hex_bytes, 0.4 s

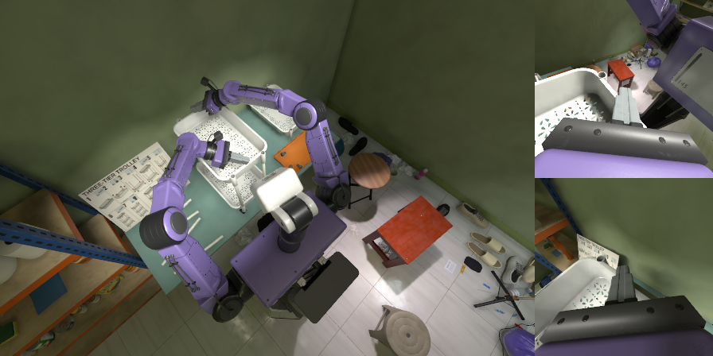R -334 792 720, -89 45 4, 4 0 100, 0. L -102 791 459, 89 46 -3, -4 0 -100, 0. Base. Camera 1259, -2 90 44, 100 2 0

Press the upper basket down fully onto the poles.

7677FE84B800800800FFF7147FD87C800800800FFF800800800
